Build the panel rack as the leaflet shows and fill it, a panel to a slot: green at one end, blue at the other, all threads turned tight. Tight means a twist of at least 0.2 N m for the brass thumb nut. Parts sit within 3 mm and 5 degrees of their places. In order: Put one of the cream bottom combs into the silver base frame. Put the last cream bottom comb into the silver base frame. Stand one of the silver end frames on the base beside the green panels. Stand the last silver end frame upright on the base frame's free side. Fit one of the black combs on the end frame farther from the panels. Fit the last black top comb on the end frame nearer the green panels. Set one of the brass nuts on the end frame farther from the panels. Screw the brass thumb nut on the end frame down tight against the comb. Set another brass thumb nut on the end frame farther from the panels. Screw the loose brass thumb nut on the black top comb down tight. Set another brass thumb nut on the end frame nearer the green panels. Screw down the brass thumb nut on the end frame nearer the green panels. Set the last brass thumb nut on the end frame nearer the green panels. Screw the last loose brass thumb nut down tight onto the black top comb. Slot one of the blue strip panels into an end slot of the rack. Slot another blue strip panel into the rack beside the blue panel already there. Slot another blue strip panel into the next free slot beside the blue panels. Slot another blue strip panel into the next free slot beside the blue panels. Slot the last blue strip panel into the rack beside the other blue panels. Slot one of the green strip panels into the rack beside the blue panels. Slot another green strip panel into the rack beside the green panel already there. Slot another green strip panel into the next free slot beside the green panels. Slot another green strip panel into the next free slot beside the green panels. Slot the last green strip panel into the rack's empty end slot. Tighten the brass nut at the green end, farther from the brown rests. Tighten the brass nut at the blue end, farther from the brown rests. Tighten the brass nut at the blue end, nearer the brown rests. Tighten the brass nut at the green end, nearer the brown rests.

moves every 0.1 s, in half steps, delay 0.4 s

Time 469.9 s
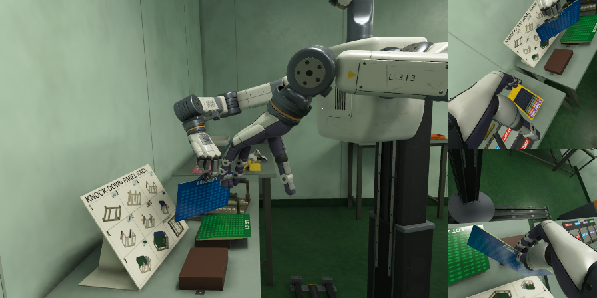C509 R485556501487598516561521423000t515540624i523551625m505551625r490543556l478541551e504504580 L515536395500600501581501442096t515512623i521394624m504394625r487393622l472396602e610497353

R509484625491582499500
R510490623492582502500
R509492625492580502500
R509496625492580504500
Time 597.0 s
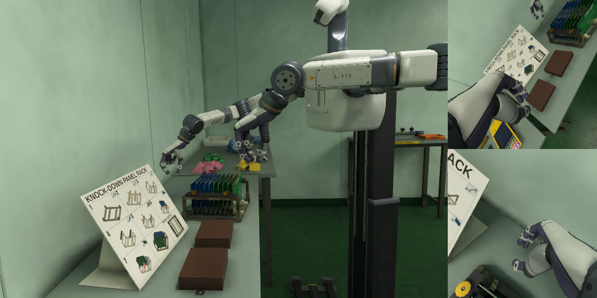C509 R441573593504599487400504500031t515524624i523570625m506570625r490540566l479539560e522514659 L521536457500600500582500443011t515466624i524440626m507440626r490460566l478461559e618486417

B498496512
hold
hold
hold
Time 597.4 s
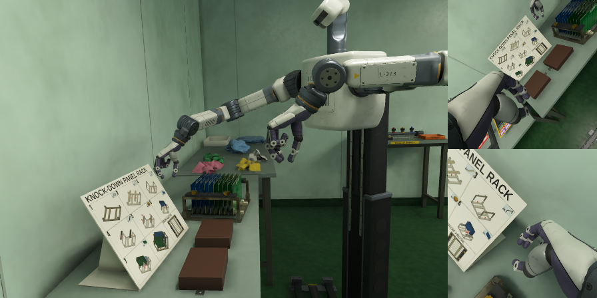C509 R439573576506599488401504485031t515524624i523570625m506570625r490540566l479539560e509514652 L539535453500600500590500456011t515466624i524440626m507440626r490460566l478461559e640486427

hold
hold
R506500502500480500500
R512500503500458500500
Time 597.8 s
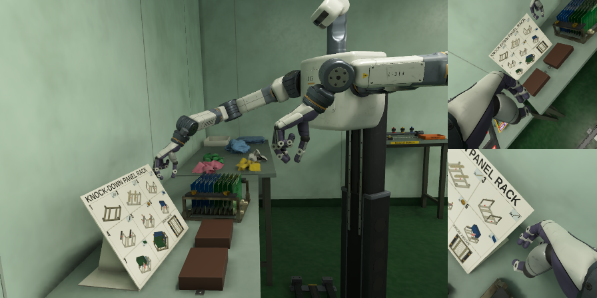C509 R439573573506599488401504483031t515524624i523570625m506570625r490540566l479539560e508514651 L541535452500600500591500458011t515466624i524440626m507440626r490460566l478461559e643486429

R518500505499438502500
R523500506499424502500
R524500507499418502500
R524500504497416501500
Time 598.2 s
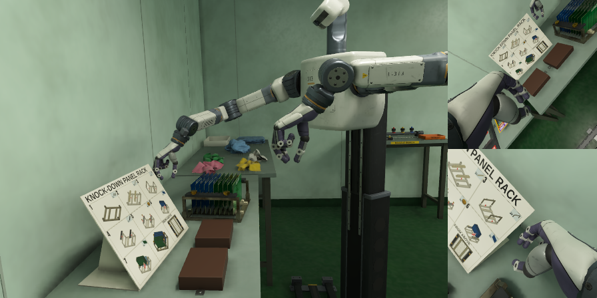C509 R439573573507599488402504479031t515524624i523570625m506570625r490540566l479539560e508513652 L541535453500600500591500458011t515466624i524440626m507440626r490460566l478461559e643486429

R524500504497416501500
R527500504497414501500
R528498502497414501500
R528500502498414499500
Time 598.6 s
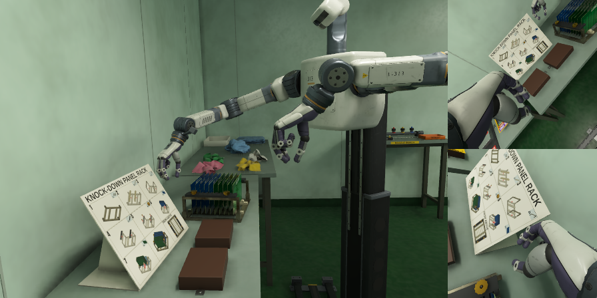C509 R444573574511599492424504436031t515524624i523570625m506570625r490540566l479539560e509511656 L541535453500600500591500458011t515466624i524440626m507440626r490460566l478461559e643486429

R528500502500412500500
R528500502499412502500e473498440
R528500502498412499500e475492437
R527500504498414499500
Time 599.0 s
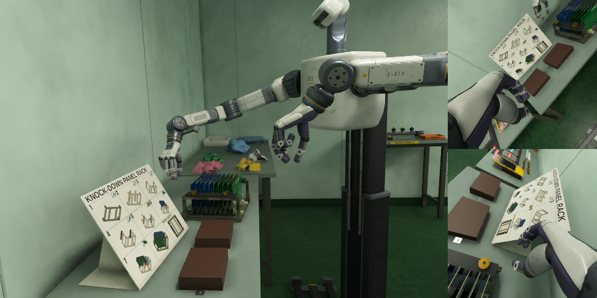C509 R449573576514599498471502404031t515524624i523570625m506570625r490540566l479539560e508513652 L541535453500600500591500458011t515466624i524440626m507440626r490460566l478461559e643486429

R527500504500414500500
R528500505500414500500
R529500503501414498500
R528506505501414498500
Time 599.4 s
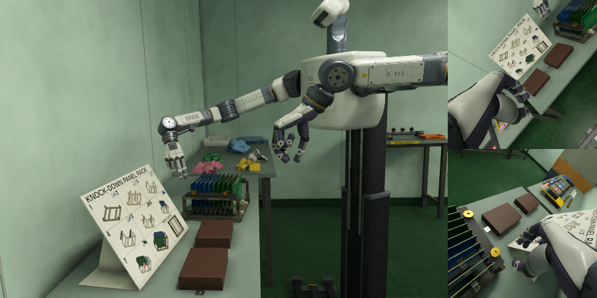C509 R455573577512599505531501405031t515524624i523570625m506570625r490540566l479539560e503514641 L541535453500600500591500458011t515466624i524440626m507440626r490460566l478461559e643486429

R525522502501422498500
R522542503501432498500e497504454
R515556503501456498500
R506558502500480500500
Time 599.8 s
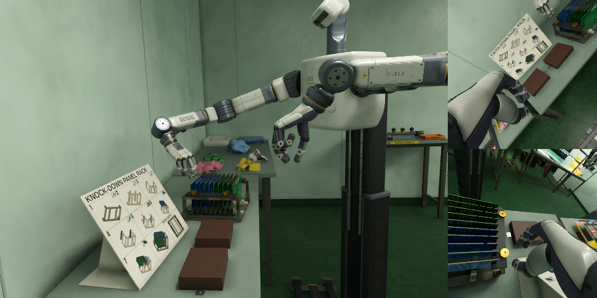C509 R460573577508599510579500439031t515524624i523570625m506570625r490540566l479539560e500513629 L541535453500600500591500458011t515466624i524440626m507440626r490460566l478461559e643486429

R502542501
hold
hold
R500500500
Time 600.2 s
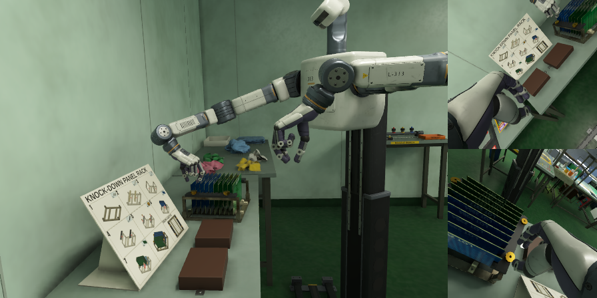C509 R464580578504599513598499480031t515524624i523570625m506570625r490540566l479539560e499514619 L541535452500600500591500458011t515466624i524440626m507440626r490460566l478461559e643486429

hold
R500506500
R499516502502500501500
R499526504
R499530504
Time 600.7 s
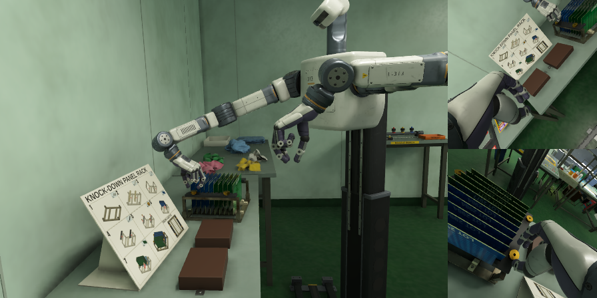C509 R465585578503599513598499482031t515524624i523570625m506570625r490540566l479539560e500516617 L541535453500600500591500458011t515466624i524440626m507440626r490460566l478461559e643486429

R501524503
R502514501
hold
hold
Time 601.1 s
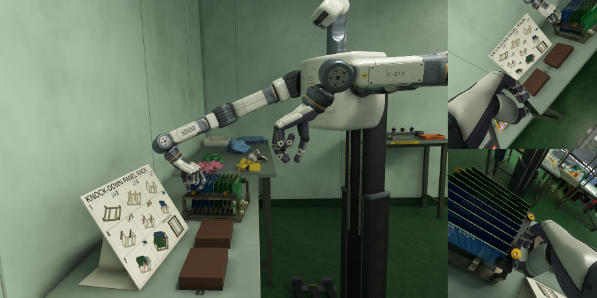C509 R464588579503599514598500482031t515524624i523570625m506570625r490540566l479539560e500517616 L541535453500600500591500458011t515466624i524440626m507440626r490460566l478461559e643486429

hold
R499500502t500505500i500495500m500490500
hold
R499500502t500505500i500495500m500496500
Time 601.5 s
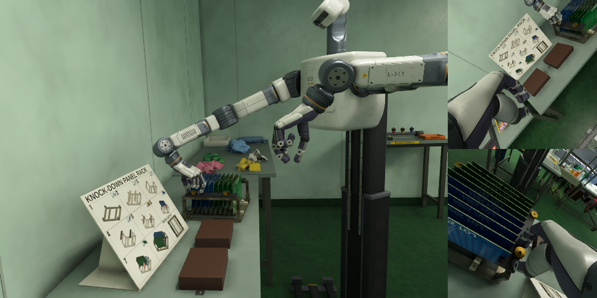C509 R465591579503599514598500482031t515524624i523570625m506570625r490540566l479539560e501519615 L541535453500600500591500458011t515466624i524440626m507440626r490460566l478461559e643486429

R501500503t500499500i500495500m500501500
Rt500501500i500499500m500498500
Rt501518494i499493497m499489496r500500498l500500499
Rt503532488i498487495m499483493r500500497l500500497
Rt504532487i498486495m499483492r500500497l501500497
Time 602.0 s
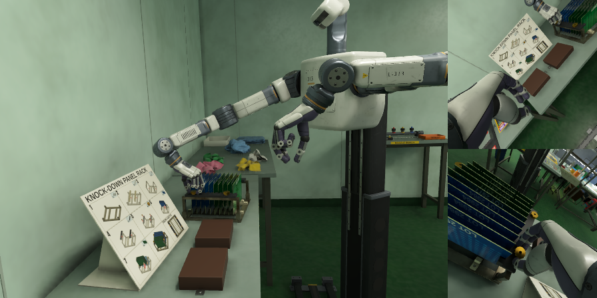C509 R465591579503599514598500482023t515527625i523565625m507564626r490540566l479539560e501519615 L541535453500600500591500458011t515466624i524440626m507440626r490460566l478461559e643486429

R498500499500502500500t504532487i498486495m499482492r500500497
R498498496500506500500t505536484i498484494m499481491r500500497l501501497
R497498493501514503500t506539481i498482493m499478489r500500497
R499500494501524503500t507541479i497481492m500477488r500500497l500500498
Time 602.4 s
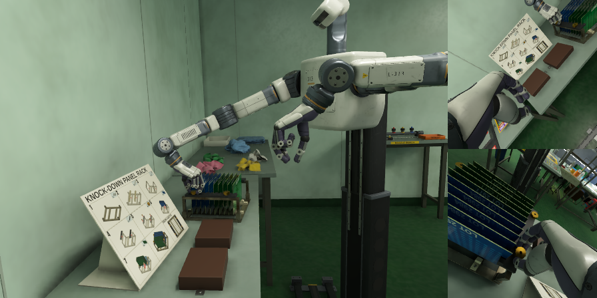C509 R464592580503599514598500482019t515529624i523562625m506563625r490540565l479539558e501519615 L541535453500600500591500458011t515466624i524440626m507440626r490460566l478461559e643486429

R499500497501536506500r500500497l500500498
R499498497501544506500m504481490l500500498
R501498498500548507500t507538481m505483491r500501498l500501498
R501500498500546507500t507537482
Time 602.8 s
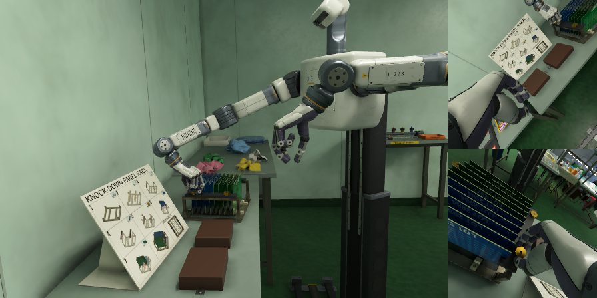C509 R464591579503599514597500478017t514530624i524562625m504563625r490540561l479540555e501519615 L541535453500600500591500458011t515466624i524440626m507440626r490460566l478461559e643486429

R500498500501530506500t506535483i496482493m501484492r499501499l500501499e503496538
Rt506533486i497483494m499487494r499501499l500501499
Rt507530487i498485494m498488494
Rt508528489i498485495m498489495r500501499
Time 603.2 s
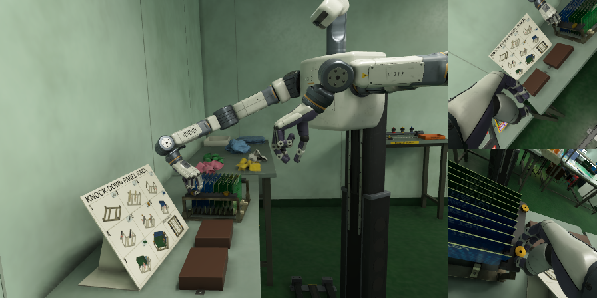C509 R464592578503599514588504452016t514530624i524563625m505561625r490540558l479540552e502520623 L541535453500600500591500458011t515466624i524440626m507440626r490460566l478461559e643486429

Rt508526490i497486495r500502499
Rt509526490
R500500500500502500500i497485494
R500500500501514503500t509529488i498483494m500488495
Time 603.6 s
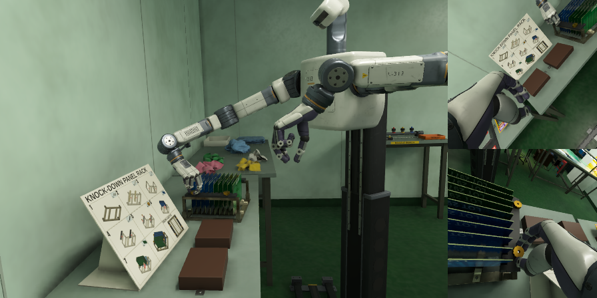C509 R464591578503599514581506441016t512530624i524563625m507560624r490541557l478541551e502520628 L541535453500600500591500458011t515466624i524440626m507440626r490460566l478461559e643486429

R501500498501524503500t509532486i497482493m499487494
R500498500501520503500t510534485i497481493
Rt511533485
hold
